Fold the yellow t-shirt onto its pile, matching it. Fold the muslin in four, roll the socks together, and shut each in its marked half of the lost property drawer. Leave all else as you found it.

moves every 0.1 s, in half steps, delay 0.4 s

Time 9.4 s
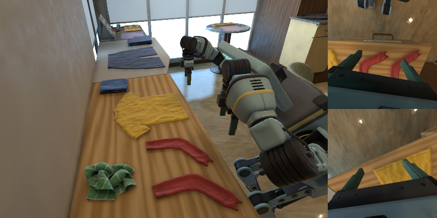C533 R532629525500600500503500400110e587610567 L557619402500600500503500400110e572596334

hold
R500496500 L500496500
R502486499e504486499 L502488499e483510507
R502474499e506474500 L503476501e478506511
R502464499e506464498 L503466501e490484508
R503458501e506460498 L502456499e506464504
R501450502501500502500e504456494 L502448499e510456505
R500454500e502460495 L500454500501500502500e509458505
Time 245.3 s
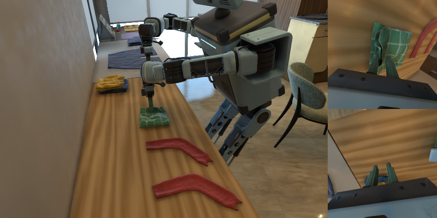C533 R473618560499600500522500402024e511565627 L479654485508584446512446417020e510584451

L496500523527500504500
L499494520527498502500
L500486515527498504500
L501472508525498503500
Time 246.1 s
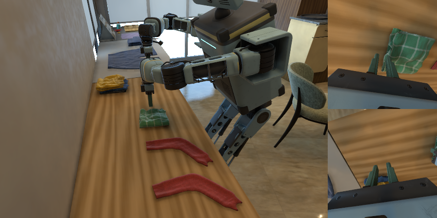C533 R473618560499600500522500402024e511565627 L478651494503599484515484402020e509582435

L514466482506496500500
L517468478504496500500
L520470479504496500500
L521470477
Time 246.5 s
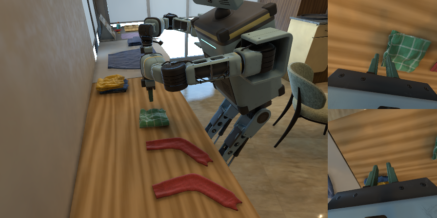C533 R473618560499600500522500402024e511565627 L480642494501600494518494402020e509579427

L518470476503498501500
L519472477504496500500
L519474477
L516478481502498499500
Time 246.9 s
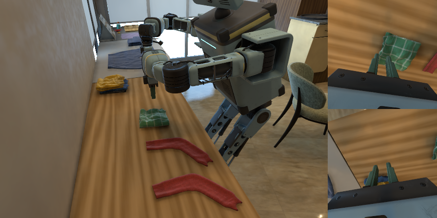C533 R473618560499600500522500402024e511565627 L483636490501600497521497402020e510577421

L512482487
hold
L501498497
hold
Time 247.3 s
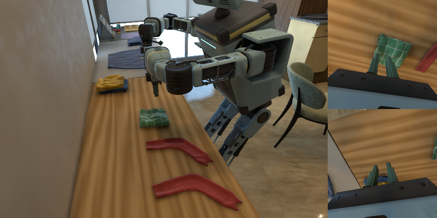C533 R473618560499600500522500402024e511565627 L488630484500600500523500403020e512574412

hold
hold
B500502500
B499505500
B498508500
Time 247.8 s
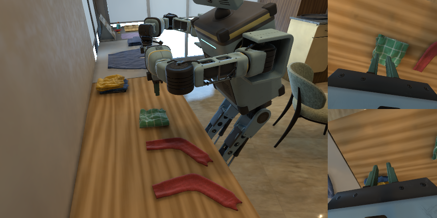C533 R473618560499600500522500402024e511565627 L488628483500600500523500403020e513573411

B498511500
B498515500
L500500500 B497518500
B496521500
B496523500
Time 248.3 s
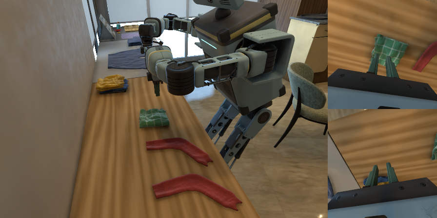C533 R474618558499600500522500402024e511565626 L489628482500600499523499403020e514573409

B495526500
B495528500
B495531500
B494532500
